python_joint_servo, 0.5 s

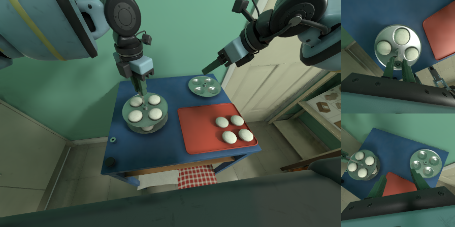R joints 128 57 -79 114 -92 69 -159, 557 -202 1034, 48 37 -80, 62 -79 0, 66. L joints 136 18 -94 86 104 -92 24, 529 55 980, 0 0 -100, -70 -72 0, 21. Torso joints 356. Base. Camera 206 -10 1249, 60 -8 -79, -13 -99 0
right.servo_j([2.236, 0.996, -1.377, 1.981, -1.607, 1.211, -2.778])
right.gripper.move(0.066)
left.servo_j([2.370, 0.319, -1.636, 1.509, 1.820, -1.609, 0.412])
left.gripper.move(0.021)
torso.move(0.356)
base.move(0.000, 0.000, 0.000)

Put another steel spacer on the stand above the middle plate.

right.servo_j([2.239, 0.996, -1.375, 1.982, -1.606, 1.213, -2.777])
left.servo_j([2.300, 0.329, -1.687, 1.554, 1.755, -1.526, 0.435])
left.gripper.move(0.000)
torso.move(0.355)
